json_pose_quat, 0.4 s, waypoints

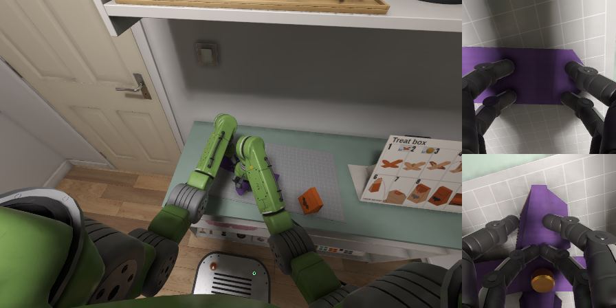R 446 -1 835, -2 1 -100, 28 96 0, 23, tips 18 -27 146, 18 11 147, -18 7 147, -18 -7 148. L 562 100 821, 1 0 -100, 31 95 0, 51, tips 18 33 147, 18 -33 147, -18 -33 147, -18 33 147. Base. Camera 105 11 1523, 58 9 -81, 15 -99 0
{"right": {"position": [0.446, -0.001, 0.835], "rotation": [0.011, -0.143, -0.990, -0.003], "gripper": 0.023, "thumb": [0.018, -0.027, 0.146], "index": [0.018, 0.011, 0.147], "middle": [-0.018, 0.007, 0.147], "ring": [-0.018, -0.007, 0.148]}, "left": {"position": [0.562, 0.100, 0.821], "rotation": [0.004, 0.156, 0.988, 0.000], "gripper": 0.051, "thumb": [0.018, 0.033, 0.147], "index": [0.018, -0.033, 0.147], "middle": [-0.018, -0.033, 0.147], "ring": [-0.018, 0.033, 0.147]}, "base": [0.000, 0.000, 0.000]}

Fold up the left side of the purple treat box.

{"right": {"position": [0.445, -0.001, 0.832], "rotation": [-0.033, -0.143, -0.989, 0.006], "gripper": 0.012, "thumb": [0.018, -0.023, 0.145], "index": [0.018, 0.002, 0.143], "middle": [-0.018, -0.002, 0.143], "ring": [-0.018, 0.002, 0.144]}, "left": {"position": [0.561, 0.100, 0.816], "rotation": [0.002, 0.155, 0.988, 0.000], "gripper": 0.054, "index": [0.018, -0.036, 0.148], "ring": [-0.018, 0.034, 0.147]}}
